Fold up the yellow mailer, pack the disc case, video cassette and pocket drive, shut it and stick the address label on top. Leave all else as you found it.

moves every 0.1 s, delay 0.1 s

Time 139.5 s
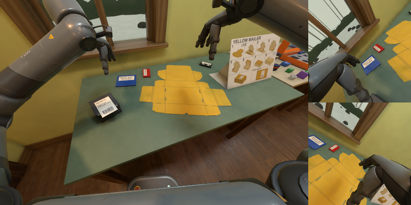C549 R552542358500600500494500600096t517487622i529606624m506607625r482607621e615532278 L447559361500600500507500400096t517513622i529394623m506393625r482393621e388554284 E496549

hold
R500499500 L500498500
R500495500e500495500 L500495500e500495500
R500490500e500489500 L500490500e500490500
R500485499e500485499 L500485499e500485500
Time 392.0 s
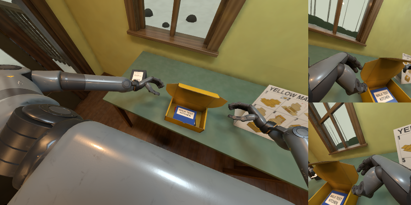C560 R605626310421548538540492591044t517516623i526577625m506577625r485577621e606586188 L507626349584548475467508406044t516484624i526423625m506423625r485423621e392559303 E521560

R503496520504524512500 L512497516494477488500e510514508
R496498523502520507500 L519498514496481493500
R495499516502511503500 L515500508498488498500
R497500505501504501500
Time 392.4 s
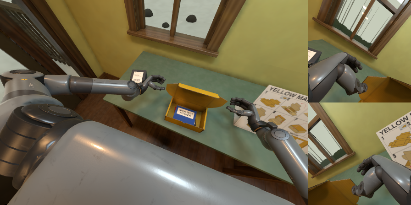C560 R607624319432534565568497574044t517516623i526577625m506577625r485577621e607584186 L512624356595532501500503400044t516484624i526423625m506423625r485423621e395565305 E521560

hold
L499498499
hold
hold
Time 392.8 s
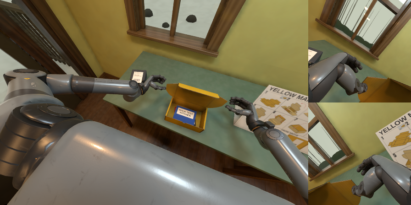C560 R606623320433533566569497572044t517516623i526577625m506577625r485577621e609581187 L513624357594533503502503400044t516484624i526423625m506423625r485423621e397565307 E521560

R500501501
L500500501
hold
hold
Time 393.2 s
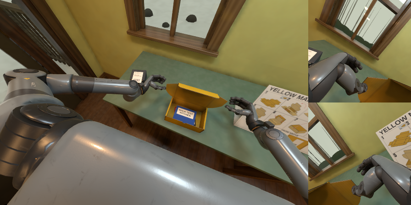C560 R606624320433533566569497572044t517516623i526577625m506577625r485577621e609581187 L513624357594533502501503400044t516484624i526423625m506423625r485423621e396565307 E521560

hold
R492500501500501500500 L501500493500498500500
R486500500500503501500 L504500486499496500500
R483500502500503501500 L512500487
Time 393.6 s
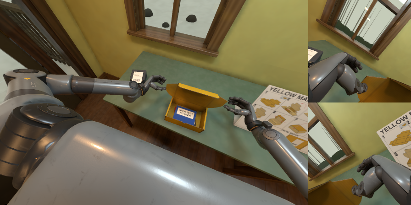C560 R604624320433533567570497571044t517516623i526577625m506577625r485577621e610579188 L513624355594533504504503400044t516484624i526423625m506423625r485423621e396565306 E521560

R480500507499502500500 L520500492500499500500
R479500510 L524500494500499500500
R481501510500501500500 L523500495
R487500505500501500500 L513500496
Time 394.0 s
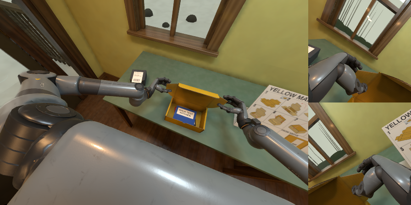C560 R595624323435533569572497569044t517516623i526577625m506577625r485577621e619565197 L522624351594533507506502400044t516484624i526423625m506423625r485423621e400569309 E521560

R495499501 L504499499
hold
hold
hold
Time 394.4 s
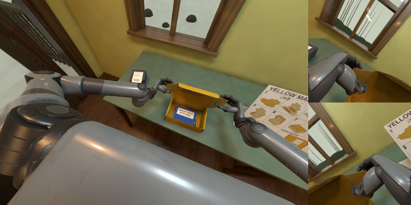C560 R593624324436533569573497569044t517516623i526577625m506577625r485577621e621565200 L524624351594533507506502400044t516484624i526423625m506423625r485423621e403571311 E521560

L500500500
Rt500505500i499494500m500495500r500494500 Lt500494500i500505500m500505500r500505500
R499499500 L499499500500499500500
Rt500505500i499494500m500495500r501494500 Lt500494500i500505500m500505500r500505500
